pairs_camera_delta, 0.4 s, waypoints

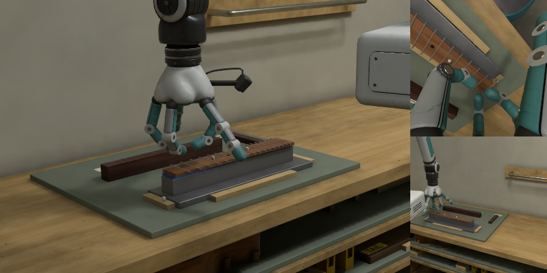R -32 25 1158, 3 97 26, -87 15 -47, 21, tips 0 -18 133, 113 -37 129, 11 15 133, -11 15 133, -113 -37 129. Base. Camera 415, -2 -97 -26

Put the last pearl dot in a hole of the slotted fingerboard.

position x=-38 y=+17 z=-43 rotation rx=+0.3 ry=+13.0 rz=+3.8 grip=-1 thumb thumb_x=+0 thumb_y=+0 thumb_z=+0 index index_x=+0 index_y=+0 index_z=+0 middle middle_x=+0 middle_y=+0 middle_z=+0 ring ring_x=+0 ring_y=+0 ring_z=+0 little little_x=+0 little_y=+0 little_z=+0 | base forward=+0 left=+0 turn_left=+0.0
